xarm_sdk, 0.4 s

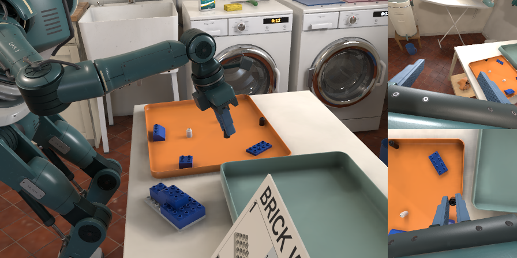R 577 -367 104, 30 10 -95, 36 -93 1, 14. L 441 282 379, 82 -29 -50, -35 -93 -4, 110. Base. Camera 494 -1158 510, 1 89 -46, 100 -3 -5
right.set_servo_cartesian([577.2, -366.6, 103.7, 179.3, -18.2, 21.4])
right.set_gripper_position(111)
left.set_servo_cartesian([441.5, 281.8, 378.7, -175.5, -60.2, -24.7])
left.set_gripper_position(850)
base.move(0.0, 0.0, 0.0)

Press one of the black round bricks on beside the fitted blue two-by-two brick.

right.set_servo_cartesian([525.4, -454.7, 103.4, 179.7, -18.1, 29.7])
right.set_gripper_position(3)
left.set_servo_cartesian([441.6, 281.8, 378.6, -175.5, -60.1, -24.6])
